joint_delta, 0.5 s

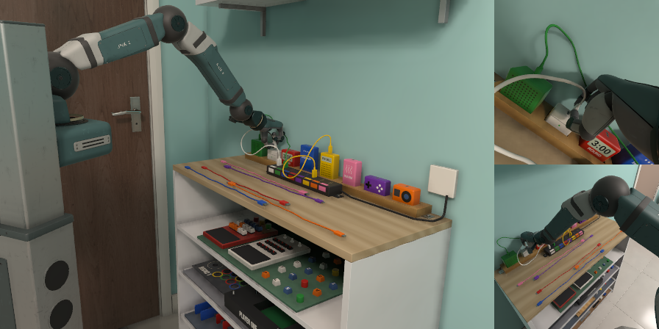R joints 25 61 79 -18 8, 752 -298 71, 37 -8 -93, 80 -49 36, 2, tips 18 34 107, 18 57 108, 7 45 63. Torso joints 712. Base. Camera -671 -816 376, 89 39 -24, 41 -91 1

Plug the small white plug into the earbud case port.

R496497502500507498t502518490i503484490m500500500 B500500500
